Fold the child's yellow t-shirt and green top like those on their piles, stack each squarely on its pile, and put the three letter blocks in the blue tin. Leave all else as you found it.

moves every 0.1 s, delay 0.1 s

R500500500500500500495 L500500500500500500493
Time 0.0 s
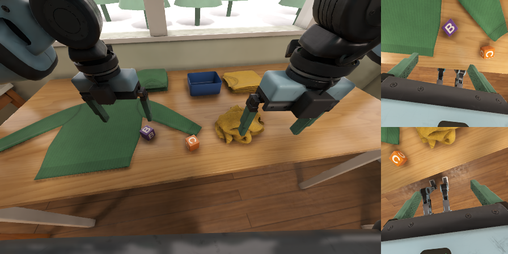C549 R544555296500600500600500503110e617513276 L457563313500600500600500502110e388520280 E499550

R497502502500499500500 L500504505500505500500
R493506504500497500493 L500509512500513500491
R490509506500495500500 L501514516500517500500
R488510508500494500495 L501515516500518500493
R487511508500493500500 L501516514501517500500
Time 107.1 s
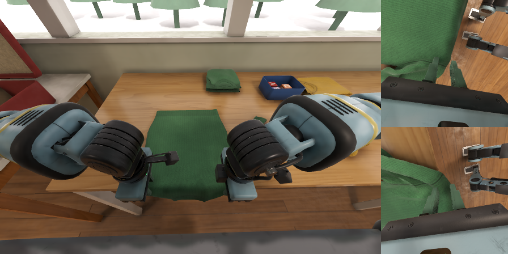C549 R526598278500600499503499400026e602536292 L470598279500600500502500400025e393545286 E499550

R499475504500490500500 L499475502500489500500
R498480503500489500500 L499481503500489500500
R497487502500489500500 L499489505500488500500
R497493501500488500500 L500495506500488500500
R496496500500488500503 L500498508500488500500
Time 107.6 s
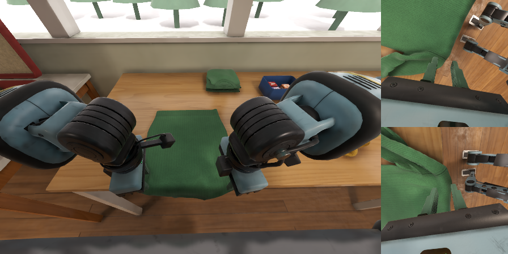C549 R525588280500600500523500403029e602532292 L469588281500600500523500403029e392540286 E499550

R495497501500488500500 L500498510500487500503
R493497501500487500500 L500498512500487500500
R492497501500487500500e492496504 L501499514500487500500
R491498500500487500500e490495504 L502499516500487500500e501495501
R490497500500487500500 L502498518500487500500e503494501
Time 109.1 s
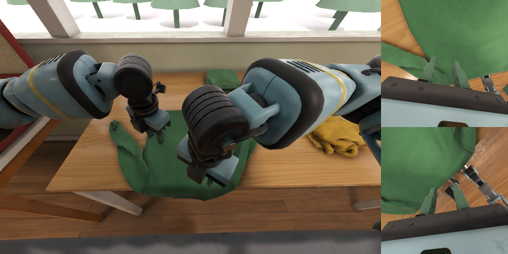C549 R505584280501600500587499450036e579530299 L472586317500600499587500451035e401538291 E499550

R479499499500483501500e480498503 L504500539501483500500
R478499498500482500500e478497503 L504500540500483499500
R476499498500482500500e474499502 L504500542501482499500
R475500498500482500500 L505499544501482500500
R475500498500482501500 L505499546501482500500
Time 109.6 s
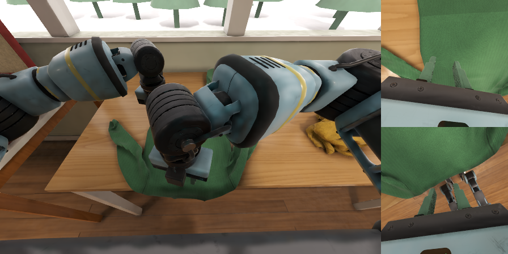C549 R494583279501600500598499478038e569530301 L475586336500600499598500478038e410537294 E499550

R477501497500483501500 L505501544500483500500
R485500498500489500500 L503500527501489500500
L501500509
hold
hold
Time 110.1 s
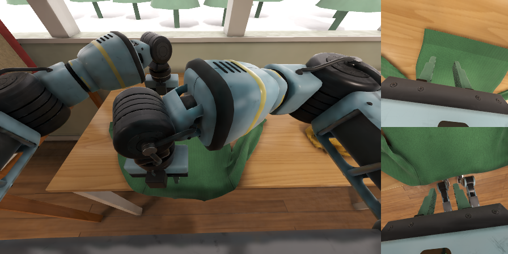C549 R485584278500600500600500502038e559531301 L476586353500600500600500502038e423537298 E499550

hold
hold
B501502500
B504509500
R499500501 B509517500
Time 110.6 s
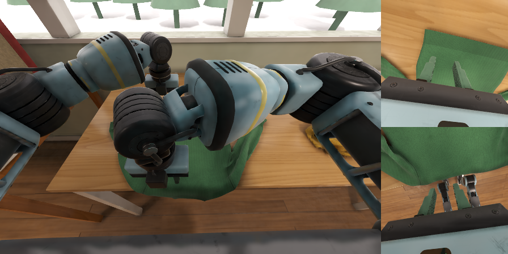C549 R485584279500600500600500501038e559531301 L476586354500600500600500502038e423537298 E499550

L498501501 B512524499
B513527499
B512525499
B509518500
B504509500
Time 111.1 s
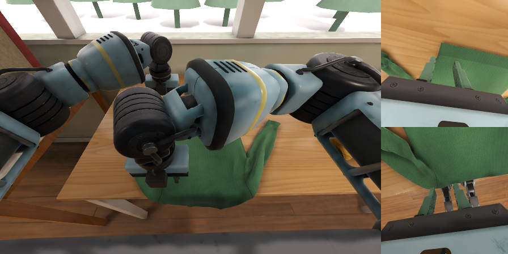C549 R485584279501600500600499501038e560531301 L477586353500600500600500502038e424537298 E499550

hold
hold
hold
hold
hold
